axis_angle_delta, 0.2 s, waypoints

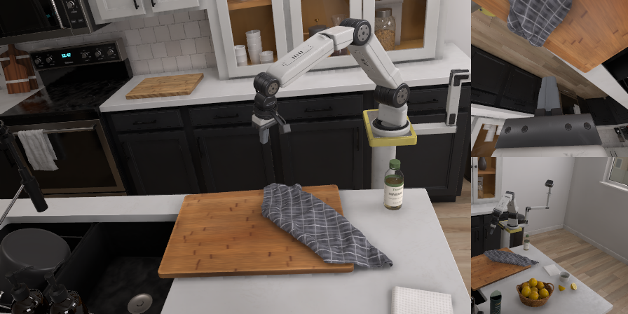R 432 -421 263, -14 -17 -97, 75 -66 1, 0. Camera 1486 -233 819, -84 -23 -49, -17 97 -16

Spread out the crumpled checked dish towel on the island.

position: -3.5 -1.3 -6.0; rotation: 0.25 -0.34 -0.91 22.9
